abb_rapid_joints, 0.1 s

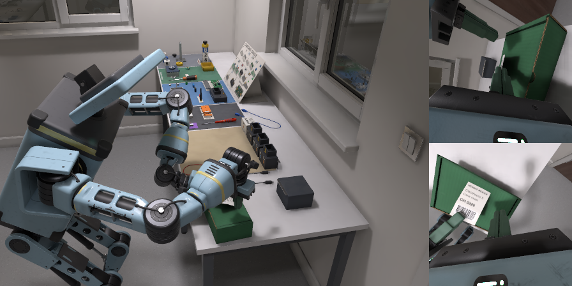R joints 112 24 -73 77 79 -93 -4, 621 -125 886, 9 12 -99, 81 -59 0, 0. L joints 129 -1 -121 108 21 -86 42, 549 -60 870, 92 -12 -37, -38 -10 -92, 0. Torso joints 349. Base. Camera 498 -1103 1746, 3 85 -53, 100 -3 1
T_ROB_R: MoveAbsJ [111.8,24.4,-72.5,76.9,79.1,-92.8,-4.0], vmax, fine, tool0;
T_ROB_R: g_MoveTo 0.4;
T_ROB_L: MoveAbsJ [129.2,-0.8,-121.4,108.2,21.3,-86.3,42.0], vmax, fine, tool0;
T_ROB_L: g_MoveTo 0.2;
Set_torso [349.0];
Set_base [0.0,0.0,0.0];

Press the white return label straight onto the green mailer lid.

T_ROB_R: MoveAbsJ [110.8,20.5,-73.1,76.0,77.5,-92.0,-1.1], vmax, fine, tool0;
T_ROB_R: g_MoveTo 5.2;
T_ROB_L: MoveAbsJ [128.3,-0.3,-121.0,108.0,22.1,-85.1,41.8], vmax, fine, tool0;
T_ROB_L: g_MoveTo 0.0;
Set_base [0.0,-0.1,0.0];
